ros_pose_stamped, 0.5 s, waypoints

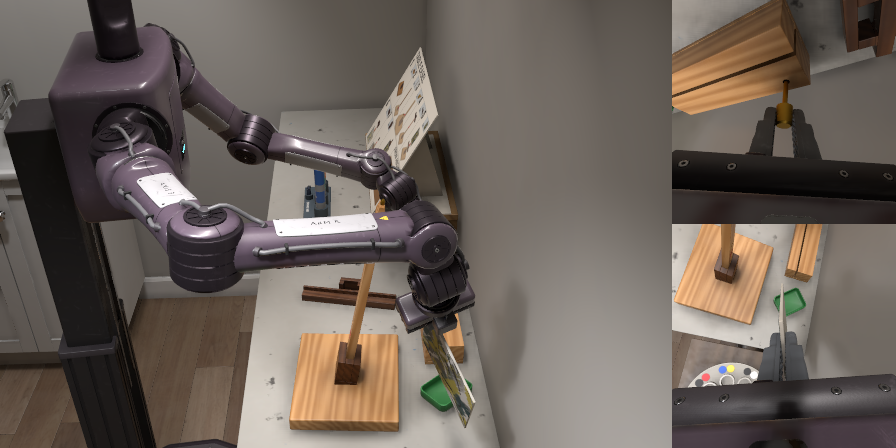R 531 -368 328, 12 53 -84, 96 16 24, 3. L 661 58 104, 46 -34 -82, 60 80 0, 17. Base. Camera 287 -1319 1161, 8 83 -55, 99 -12 -4
right_pose: {position: {x: 0.5309, y: -0.3684, z: 0.3282}, orientation: {x: -0.597, y: -0.750, z: -0.256, w: 0.121}}
right_gripper: {position: 0.0032}
left_pose: {position: {x: 0.6614, y: 0.0583, z: 0.1037}, orientation: {x: 0.304, y: 0.904, z: -0.094, w: 0.285}}
left_gripper: {position: 0.0165}
base: {forward: 0.0000, left: 0.0000, turn_left: 0.000}

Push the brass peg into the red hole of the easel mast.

right_pose: {position: {x: 0.5308, y: -0.3685, z: 0.3285}, orientation: {x: -0.597, y: -0.750, z: -0.257, w: 0.121}}
right_gripper: {position: 0.0000}
left_pose: {position: {x: 0.6275, y: 0.0365, z: 0.1520}, orientation: {x: 0.373, y: 0.856, z: -0.065, w: 0.352}}
left_gripper: {position: 0.0000}
base: {forward: -0.0002, left: 0.0000, turn_left: 0.000}
